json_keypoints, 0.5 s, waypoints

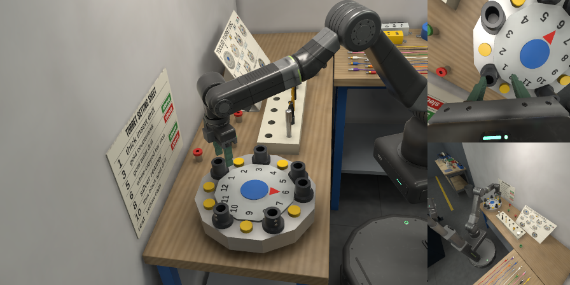R 707 8 154, 0 0 -100, -31 95 0, 53. Base. Camera 781 919 895, -5 -80 -60, -98 16 -13
{"arm": {"points": [707.4, 7.7, 273.6, 718.5, -26.7, 153.5, 695.5, 42.9, 153.7]}, "base": [0.0, 0.0, 0.000]}

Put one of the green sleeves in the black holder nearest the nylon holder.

{"arm": {"points": [656.6, -188.8, 247.6, 647.1, -224.2, 127.6, 665.9, -153.5, 127.6]}, "base": [0.1, 0.0, 0.000]}
